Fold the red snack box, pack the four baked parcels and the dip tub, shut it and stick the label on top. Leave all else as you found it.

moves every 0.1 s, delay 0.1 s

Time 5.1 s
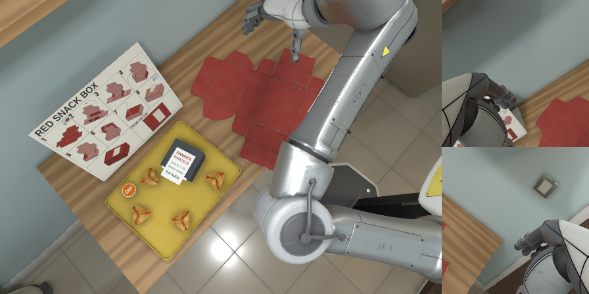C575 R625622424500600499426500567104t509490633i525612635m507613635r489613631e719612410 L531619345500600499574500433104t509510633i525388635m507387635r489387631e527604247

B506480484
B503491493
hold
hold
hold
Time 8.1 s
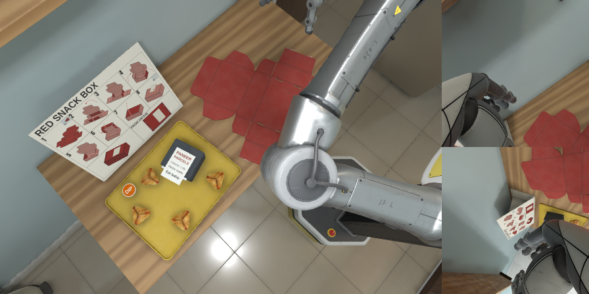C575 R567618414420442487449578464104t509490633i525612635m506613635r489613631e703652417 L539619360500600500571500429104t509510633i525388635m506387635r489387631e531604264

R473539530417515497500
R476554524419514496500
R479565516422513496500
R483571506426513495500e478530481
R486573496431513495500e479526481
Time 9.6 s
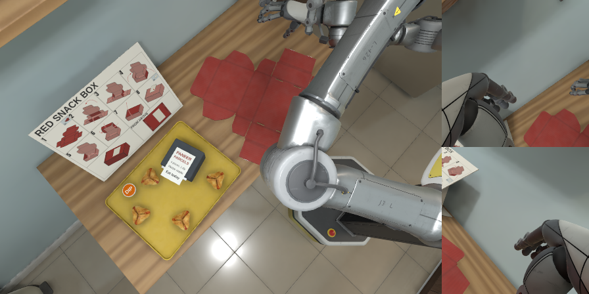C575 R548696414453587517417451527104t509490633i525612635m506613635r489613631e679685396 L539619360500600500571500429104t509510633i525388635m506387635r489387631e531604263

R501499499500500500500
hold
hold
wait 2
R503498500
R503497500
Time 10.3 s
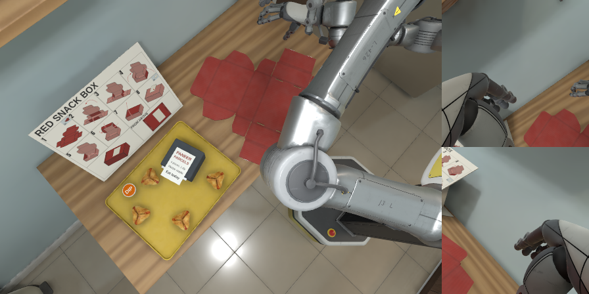C575 R548697413454587515417451528104t509490633i525612635m506613635r489613631e678685396 L539619360500600500571500429104t509510633i525388635m506387635r489387631e531604263

hold
hold
hold
L501500499
L502503499500501500500
L502509498499504499500
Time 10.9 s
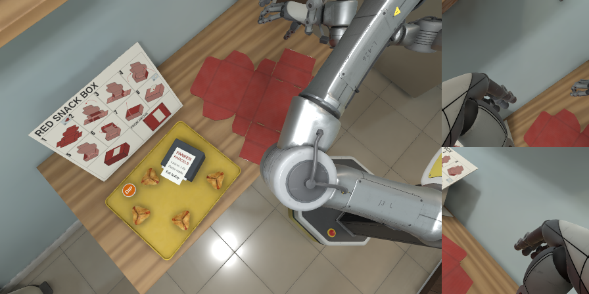C575 R548696413454587515417451528104t509490633i525612635m506613635r489613631e679685396 L539619360500600500570500429104t509510633i525388635m506387635r489387631e531604263

L502516497498507497500
L502524495498510496500e495523496
L503531493498512495500e494531494
L504537492498514495500e494535490
L505541489498517494500e494537484
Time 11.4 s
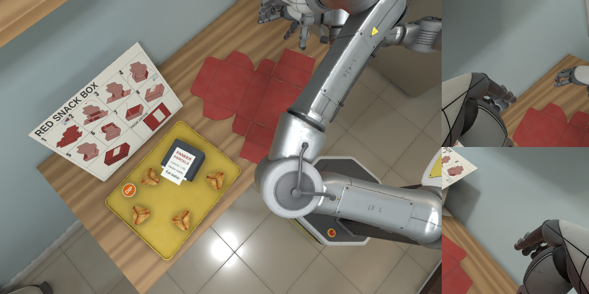C575 R548696413454587515417451528104t509490633i525612635m506613635r489613631e679685396 L540631358506600496558493419104t509510633i525388635m506387635r489387631e529613260

L507545486499519493500e495541481
L508547483501520493500e497544476
L509550480502521493500e500550474
L510549477504521493500e503550470
L513550474506521493500e506549465
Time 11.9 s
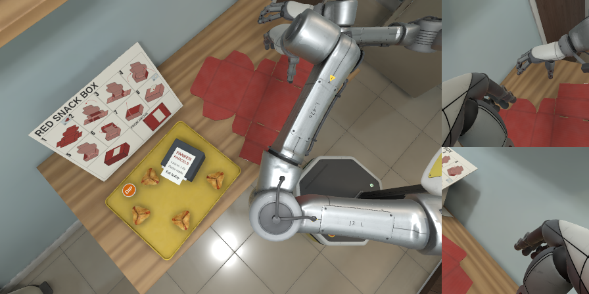C575 R548696413454587515417451528104t509490633i525612635m506613635r489613631e679685397 L543655350515599493525489404104t509510633i525388635m506387635r489387631e527634249

L514548471508520494500e509546460
L514544470510519495500e513544459
L514541469511517496500e517542458
L515538468512515497500e520539456
L516533467512513498500e522533456
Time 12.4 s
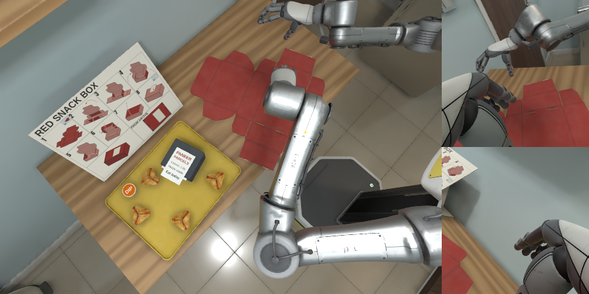C575 R548696413454587515417451528104t509490633i525612635m506613635r489613631e679685396 L550679335522597503490506401104t509510633i525388635m506387635r489387631e532657227

L516530468513512499500e524528457
L515526469513510501500e525523458
L514522470512508502500e526519459
L513518472511506503500
L512515474510505503500
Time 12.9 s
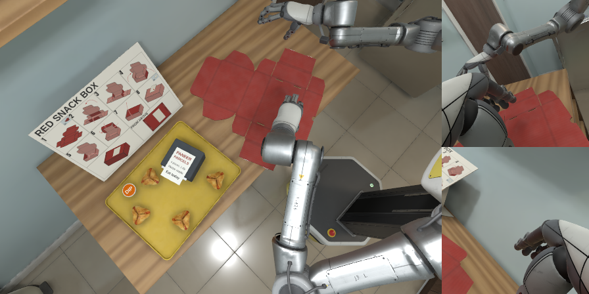C575 R548696413454587515417451528104t509490633i525612635m506613635r489613631e679685396 L557693319523595522472528408104t509510633i525388635m506387635r489387631e545671203

L511512477509504503500
L510510480508503503500
L509507483507502504500
L507505486506502503500
L506503489504501502500
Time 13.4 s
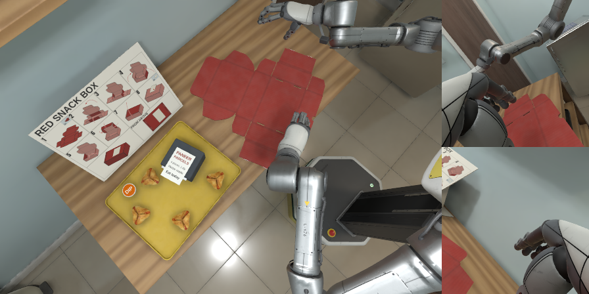C575 R548696413454587515417451528104t509490633i525612635m506613635r489613631e679685396 L561698309518592536465540415104t509510633i525388635m506387635r489387631e557674187

L504502493502501502500
L503501496
L502500499500500500500
hold
L502499500500500500500
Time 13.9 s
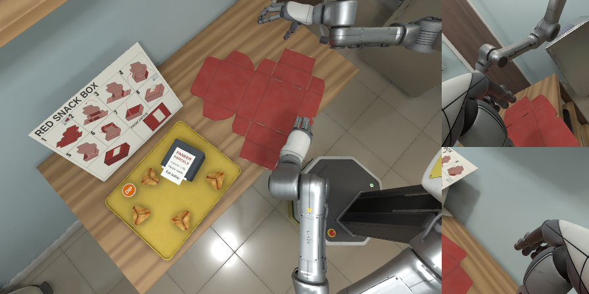C575 R548696413454587515417452528104t509490633i525612635m506613635r489613631e678685396 L562699307517591539464542417104t509510633i525388635m506387635r489387631e560674182

hold
hold
hold
L503499500
L503498500
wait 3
R501516498t500502501i500497501m500497500r500497500 L502516499t500497501i500503501m500503500r500503500
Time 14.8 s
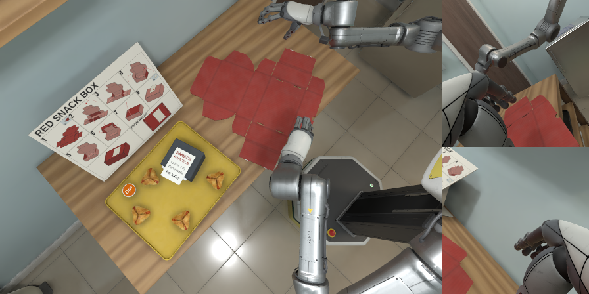C575 R548696413454587515417451528104t509490633i525612635m506613635r489613631e679685396 L563699306517591539464542417104t509510633i525388635m506387635r489387631e560674182

R501533497t501506501i500494501m500494500r500494500 L502533498t501494501i500506501m500506500r500506500
R501544496t501509500i500491500m500491500r500491500 L502542497t501491500i500509500m500509500r500509500
R501542496t502510500i500490499m500490500r500490500 L502541497t502490500i500510500m500510500r500510500
R502542496t502509500i500491499m500490500r500495500 L502541497t502491499i500509499m500511500r500511500
R502539496t500510501i500496501m500496500r500495500 L502538497t502491500i500509500m500511500r500511500
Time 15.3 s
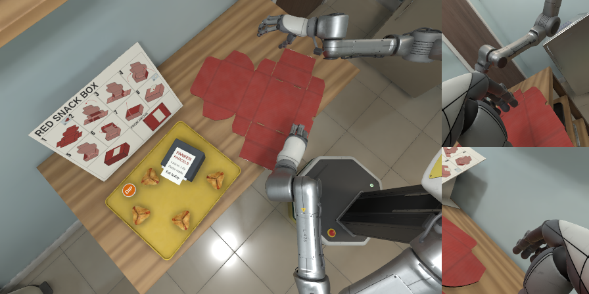C575 R548712412454588515417452528086t510500634i525602635m506603635r489603631e679693390 L563714306517591539464542417086t510500634i525398636m506397635r489397631e566681182

R502525497t500501500i500498500r500499500 L502524498t502490500i500510500m500511500r500510500
R501509499t500499500i500499500m500499500r500496500 Lt502490500i500510500m500510500r500510500
Rt500512500i500492500m500495500 Lt500499500i500501500m500501500r500505500
Rt500500499i501500500m500499500r500499500 Lt500490500i500505500m500503500r500506500
Rt500505500i500497500m500498500r500499500 L501499500t500500501i500502500r500501500
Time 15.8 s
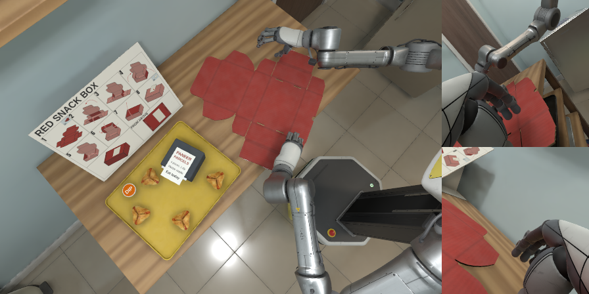C575 R548723411454587515417451528072t511507634i525595636m506597635r489598631e679698384 L564725305517591539464542417059t512487634i525412636m506412635r489412631e569685182

Rt499494500i500504500m500501500 Lt500497500i500505500m500505500r500503500
Rt499496500 Lt500495500i500503500m500502500
L500499500t502479496i499511498m500505499
Lt500499500i500501500m500502500
hold
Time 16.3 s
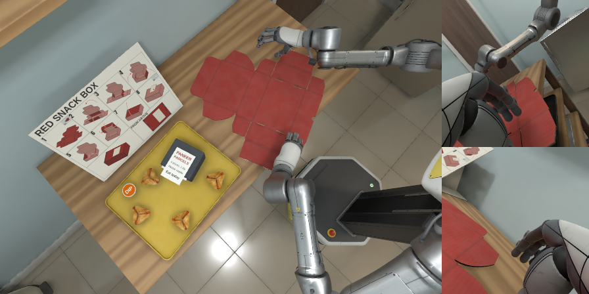C575 R548723411454587515417451528074t511506634i525596636m506596635r489597631e679698384 L563725305517591539464542417043t514476634i524419635m506416635r489416631e569685182

hold
R502507500 L501507501
R503514498 L501514502t500501500
R504512494e501505495 L499512506
R507504491 L498504510
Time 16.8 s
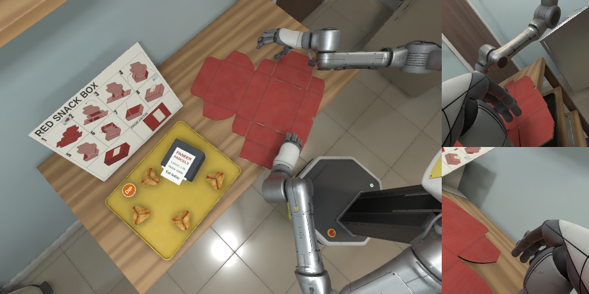C575 R548726410454587515417452528075t511505634i525596636m506596635r489597631e679699383 L563728305517591539464542417048t513482634i525417636m506417635r489416631e570686183

R516502497500503500500 L500500512500503501500
R525502505500506500500 L503498512500505500500
R530501511500507500500t499495500 L505498512500507500500
R531501512500507500500 L506499512500507500500t500499500
R531501512500507500500t499494499 L505499513501507501500t501496500
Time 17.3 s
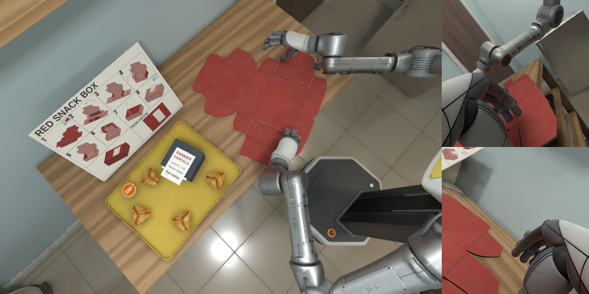C575 R557727410455587518419452533071t512509634i525596636m506596635r489597631e686703381 L563729310520591537459542419052t513485634i525417636m506417635r489416631e566688190

R530502512500507500500t499494499 L503500514501507501500t501492500
R530502512500507500500 L502500516501508501500t502489500
R529502512500507500500 L502500519502508501500t503484500
R529502513500507500500t499496500e521506496 L501501521503509501500t503480499
R529502513500507500500e522505496 L500501523504510501500t504474499
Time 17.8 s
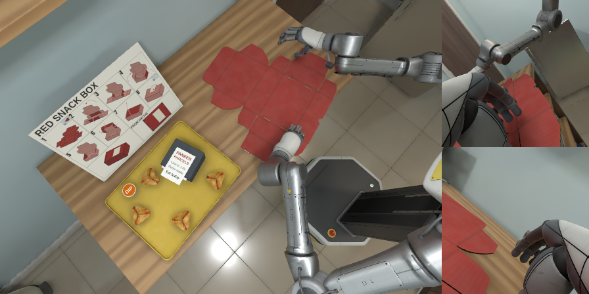C575 R572726415457587524424451542075t511505634i525596636m506596635r489597631e698708378 L567729313524592532451540422064t511497634i525417636m506417635r489416631e562689196

R529503513500507499500 L499501525505511502500t505468499
R528504512500507499500 L498500528506512502500t506465498
R528504512500507500500 L497499530507512503500t507461497
R491504502499498500500t500499500 L498501504500500500500t506465498i500491500m500491500r500491500 B500500500
L494501500500498501500t506464497
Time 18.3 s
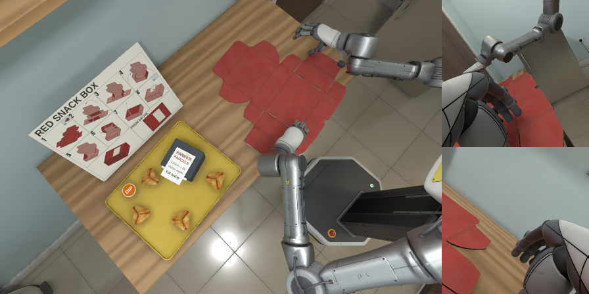C575 R587726420461587529429451551077t511503634i525596636m506596635r489597631e709711375 L571730317529592528447539425068t510502634i525417636m506417635r489416631e559691203

Rt500500499 Lt504480497
Lt498511501
Lt497519503
R502501499t500500501 Lt497519502
Lt497517501
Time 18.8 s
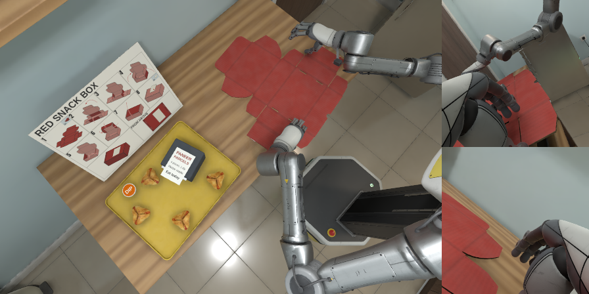C575 R582727420461588527427453549075t511505633i525597636m506596635r489597631e706709377 L569730318528592528448539424051t514475633i525408636m506408635r489407631e559690201

Lt497517500
Lt497518500
Lt497519500
Lt497520500
L500503498t499507501i500501500m500502500r500502500
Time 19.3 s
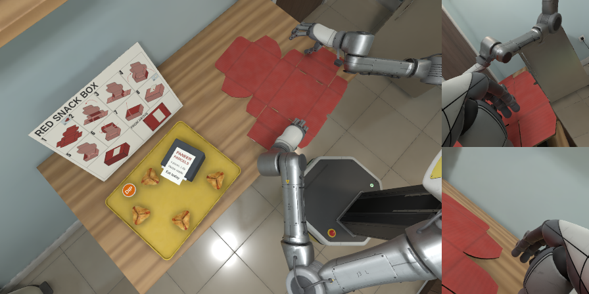C575 R582727420460588527427452549074t511506634i525597636m506596635r489597631e706709376 L570729317527592528447539424058t513483634i525408636m506408635r489407631e559690201

Rt500497500 L501502497501500500500t500500501i500505500m500505500r500505500
L503501497503501501500t500499500m500505500
L504499498504501501500t500499500i500504500m500505500r500505500
L505497499504501501500i500505500m500504500r500505500
Rt499496499 L505496499504501501500t500493499
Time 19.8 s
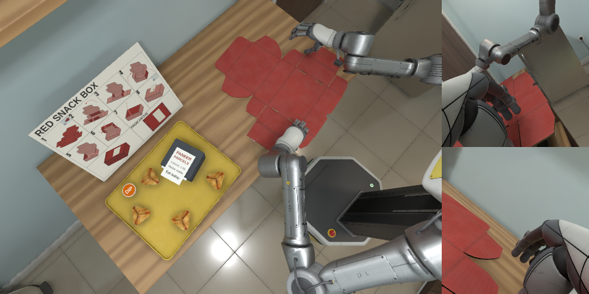C575 R582727420460588527427452548074t511506634i525597636m506596635r489597631e706709377 L570729317526592531446540426053t513482634i525413636m506414635r489412631e560690200

L505496499504501501500t501480496i499511498m500505498
L503497499502501501500t500501500i500501500m500501500
hold
hold
hold
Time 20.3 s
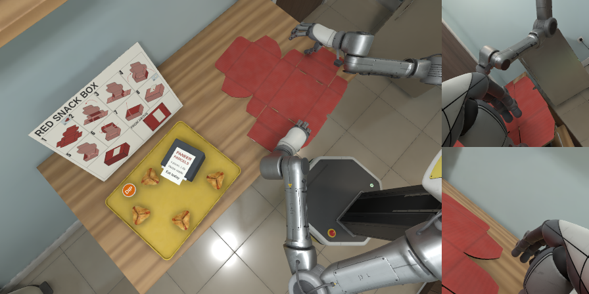C575 R582727420460588527427452548075t511506633i525597636m506596635r489597631e706709376 L571727317525590535444543429043t514477634i524418635m506417635r489416631e561690199

R499502498500499501500 L500501503499499499500
R499502497500498501500 L499503507499498499500
R506503499500500501500t499496500 L499503511499500500500
R515503503500503501500 L500502512500504500500
R523502507500506501500 L501501513500506500500
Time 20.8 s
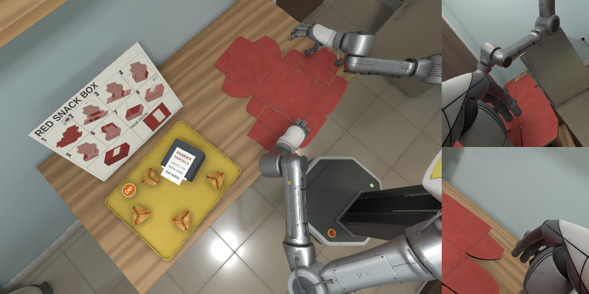C575 R582727419459588526426452548073t512507633i525597636m506596635r489597631e706709376 L571729319526591534445542428048t513481634i525417636m506417635r489416631e561691201

R527502509500507501500t499493500 L502502514500507500500
R529502509500508500500 L502502515500508500500
R529503509501508500500t499493500e516505491 L502502516500508500500
R529503509501509500500t499492500 L502502518500508500500
R528503508500508500500 L502501517501508500500
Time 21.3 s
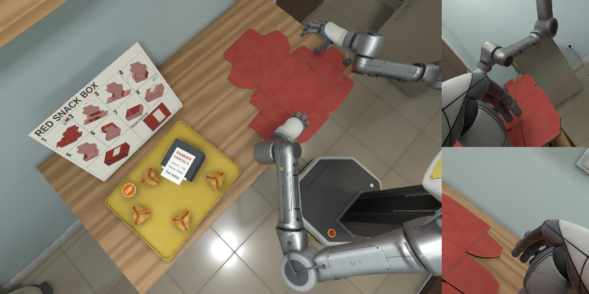C575 R595727423462587531433451556073t512508634i525597636m506596635r489597631e715712372 L571729326530591530436542435047t514480634i525417636m506417635r489416631e556692212

R519503505500505500500t498490499 L502501511501506500500
R509501503 L502500504501502499500t499503501
R504493502504501503500t498489498 L500493497503500497500
R505484498506500506500t498489498 L496485495505500494500
R507485479506500506500 L485485505506500493500
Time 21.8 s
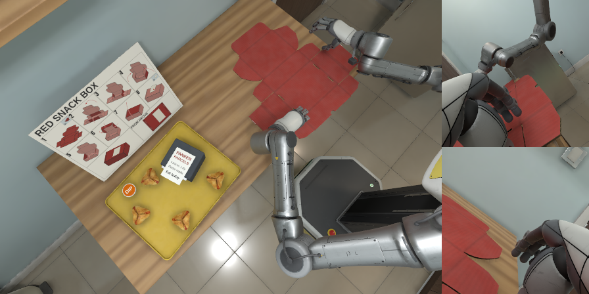C575 R603726426464586535439449561078t511503634i525597636m506596635r489597631e719714368 L571728330533590529432544441049t513482634i525417636m506417635r489416631e554693218

R509492458504499504500t501503501e511513468 L474491518505500494500t500499500
R510499447503499503500t501507501e512514461 L467496528504499495500
R510501445502499503500t501507501e512513458 L464499531503499496500
R509502445502500502500e511512456 L464500532503499497500
R510501445502500502500e510510455 L465500532503499497500
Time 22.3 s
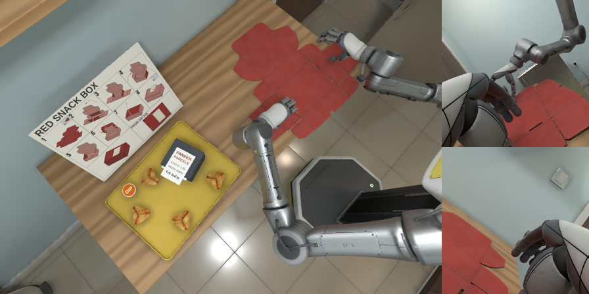C575 R607722407457581541442441556077t511504634i525597636m506596635r489597631e725720352 L558724340542583536438556445049t513482635i525417636m506417635r489416631e552693230

R510501445502499502500e511508454 L465499532503499497500
R510502445502499502500e512506454 L465499531503499498500
R510501444502499502500e512503453 L464499532503499498500
R510501445501499502500e513500453 L467500530503499498500
R509501445501499503500e514497457 L480500519
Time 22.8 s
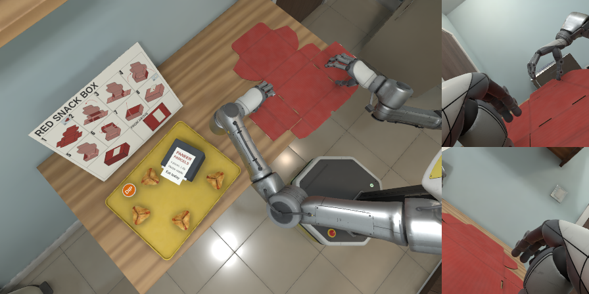C575 R612722379455577544444437553075t511505634i525597636m506596635r489597631e732723328 L540724357547578542442563448049t513482635i525417636m506417635r489416631e548687256

R509502445502499503500e517495474 L493499507
R510502444502499502500e518494479
R510502448501499502500e515493477 L501498499500499501500
R506501467e508496482
R502501487
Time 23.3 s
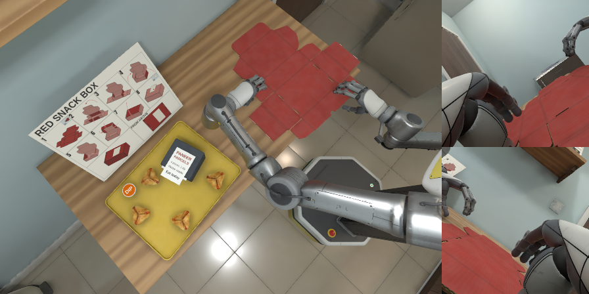C575 R616723352451574546446433551075t511505634i525597636m506596635r489597631e740720311 L534723362548576543444565449049t513482635i525417636m506417635r489416631e547682265

R500500498500499500500
R501500500
R501502500
R498514501501500502500
R495525504503500504500
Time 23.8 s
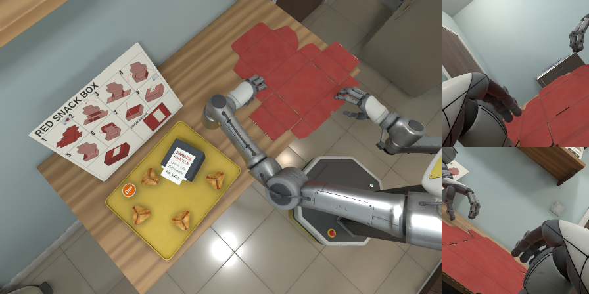C575 R617723348451574546446433550075t511505634i525597636m506596635r489597631e741720309 L534724362548576543444565448049t513482635i525417636m506417635r489416631e547683265

R490522510503500503500
R487509514
R489492512500500501500
R494478507e489503505
R498464503e489504514
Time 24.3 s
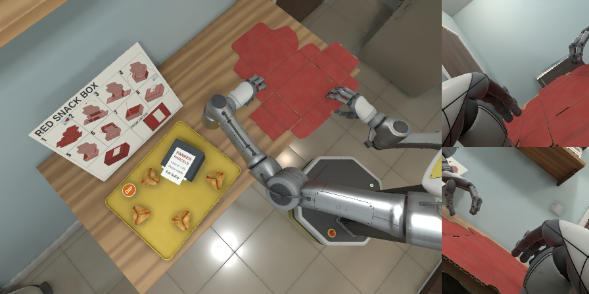C575 R611730353448570548449429548075t511505634i525597636m506596635r489597631e737722314 L534724362548576543444565448049t513482635i525417636m506417635r489416631e547683265

R499455502t500501500e486504515
R497451504e480505519
R496453505e475505523 L503500501
R498469503e481504517 L509502507
R500488501 L515503515501500499500
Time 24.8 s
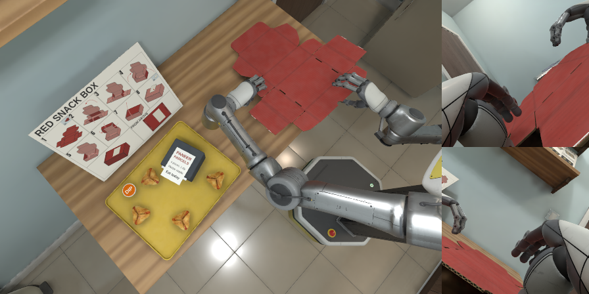C575 R609708356448570548449429548075t511505634i525597636m506596635r489597631e729724322 L534724362548576544444565448049t513482635i525417636m506417635r489416631e548683265

L519504519502500498500
R502503499 L519504518502500498500
R504519497t500501500 L512502511
R506537495e519496489 L505500504
R506542494
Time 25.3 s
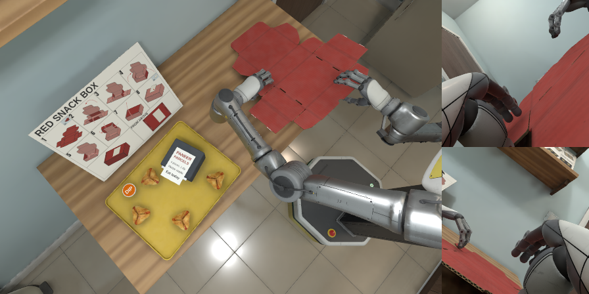C575 R609708356448570548449429549075t511505634i525597636m506597635r489597631e729724323 L542726370550574545445567450049t513482635i525417636m506417635r489416631e551685271

R506538495
R506532495
R507525494499500499500t500498500i500502500m500502500r500502500
R509507491496500495500t499495500i500505500m500505500r500506500 Lt500499499
R508488490492499492500t499495500m500505500
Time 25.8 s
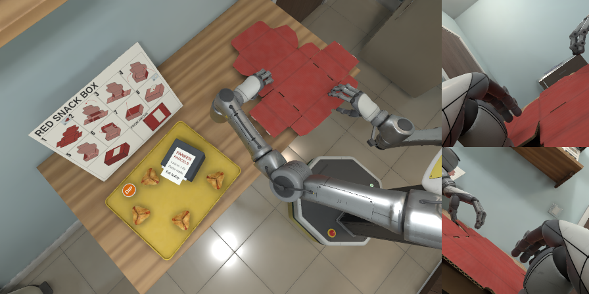C575 R612727353448571549449429549075t511505634i525597636m506597635r489597631e738722320 L542726370550574545445567450049t513482635i525417636m506417635r489416631e551685271

R498476500489499489500e477506497
R487474513488499487500t500498500i500502500m500502500e457510527
R480483522488498486500t499495500i500505500m500504500r500504500e447509550
R478495525488498486500m500504500e448504560
R479503526489498485500e451498557
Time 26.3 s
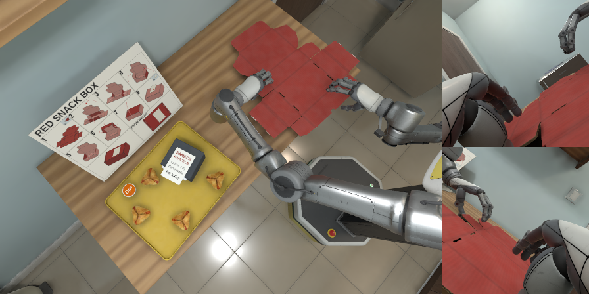C575 R609719355462587533436450558088t510499634i525604636m506603635r489604631e724724326 L542726370550574545445567450048t513482634i525417636m506417635r489416631e551685271

R479505526489499486500e453494545
R479507526488499486500e456490545
R479508526488499486500e459487543
R480512526488499486500e462487533
R483517522489500487500e469489520
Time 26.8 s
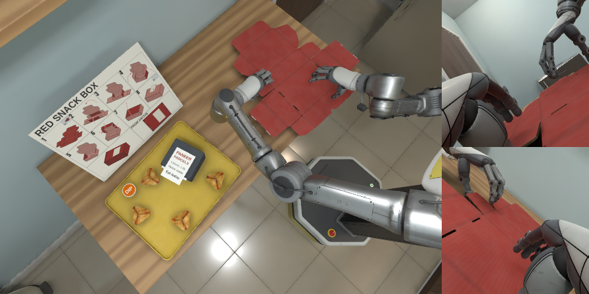C575 R599724368486598513425481564094t510496634i525606636m506606635r489606631e702721351 L542726370549574545445567450048t513482634i525417636m506417635r489416631e551685270

R490520513492500491500 Lt500499501
R497520505496500496500
R501518500499500499500
R502516499 Lt500499500
R502517499t500501500
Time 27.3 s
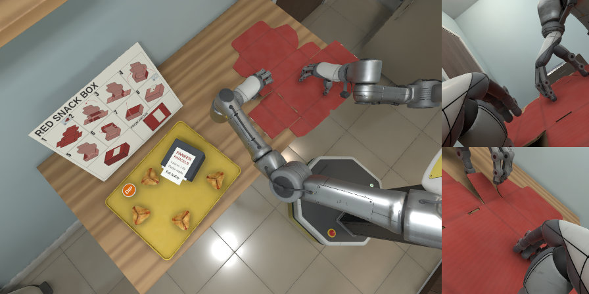C575 R594732374499600501424499565094t510496634i525606636m506605634r489606631e694718356 L542726370550574545445567450049t513482635i525417636m506417635r489416631e551685270

hold
Rm501502502 Lt500499499
Ri500500499
Rm501502503 L501498501499501500500t500498500i500502500m500502500r500502500
Rt500503500m501503503 L500496505496502502500t500496500m500501500r500505500
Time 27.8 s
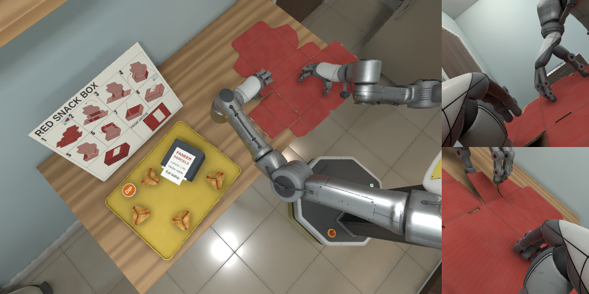C575 R594732374499600501424499564094t509495634i525606636m506605634r489606631e693718356 L542726370550574545445567450048t513482634i525417636m506417635r489416631e551685271

L500494509493503504500t501488498i500507499m500503499r500506500
L501493510491503505500t502476495i499512498m500506499
Ri500500501m501504503 L502493509490503506500t502475493i499513497m500507498
Rt501504501 L503493508490502507500t502474491i499513496m500507498
L505493507490502508500t500488496i500506498m500503499
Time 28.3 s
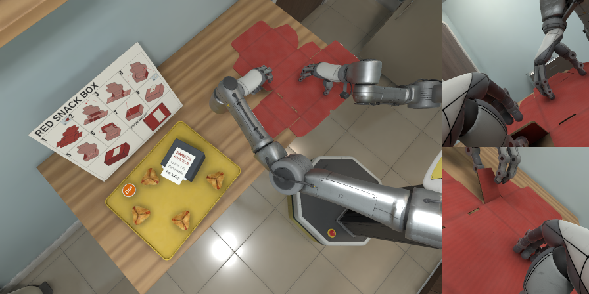C575 R594732374499600502424498565095t510495633i525606635m506605635r489606631e694718356 L542724372546582534439557445019t517462631i524430634m506424634r489422631e550679276

Rm501505503 L505494506489501508500t500488496i500509498m500508499r500502500
Rt501505501 L505494506489501508500t499488496i499510498m500508499r500506500
Rm501505502 L505495506490501508500t500487494m500507499r500507500
Rt501505502 L505495507491501508500t500484493i499514496m500507499r500506500
Rm501506502 L504496507491501508500t500485493i499514495m500506499r500507500
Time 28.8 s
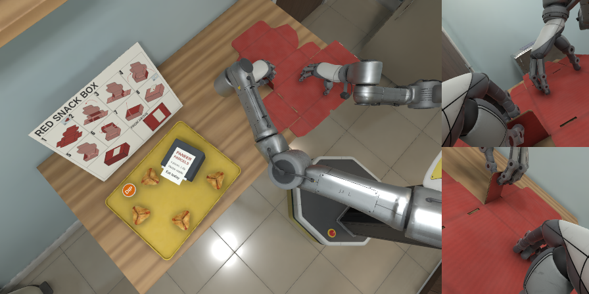C575 R594732374498600502424497565094t510495633i525606636m506605636r489606631e694718356 L544722375535592516431537438000t519450628i523436633m506434632r489428631e548675279

L504496506491501507500t500484492i499515494r500506500
Rt501505501m501506501 L505497506491500508500t501483492e497488509
Rt500505501i500499500m500501500 L506498507491500509500t501480491i498517494m500506499r500504500
Rt500510501i500496501m500498500 L506500507489500511500t501479489i497517493
Rt500516501i500492501m500496500 L506502506489500512500t502478489i496519492m499508498r500506498
